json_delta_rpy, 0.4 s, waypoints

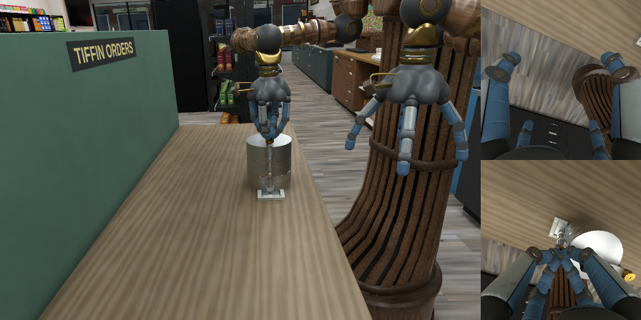R 562 163 223, 0 0 -100, -62 -78 0, 6, tips 0 -13 179, 13 0 180, 0 13 179, -13 0 179. L 377 539 278, 0 0 -100, 79 -61 0, 195, tips 0 110 179, 110 0 179, 0 -110 179, -110 0 179. Base. Camera 863 1109 537, -19 -91 -38, -97 23 -5

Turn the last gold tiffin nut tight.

{"right": {"position": {"x": -0.7, "y": -0.3, "z": -10.0}, "rotation": {"roll": 0.1, "pitch": -0.2, "yaw": 21.0}, "grip": 0.02, "thumb": {"thumb_x": 0.0, "thumb_y": 1.1, "thumb_z": -1.1}, "index": {"index_x": -1.0, "index_y": -0.1, "index_z": -0.4}, "middle": {"middle_x": -0.1, "middle_y": -1.0, "middle_z": -0.7}, "ring": {"ring_x": 1.2, "ring_y": 0.4, "ring_z": 0.0}}, "left": {"position": {"x": -0.2, "y": -0.3, "z": 0.3}}}
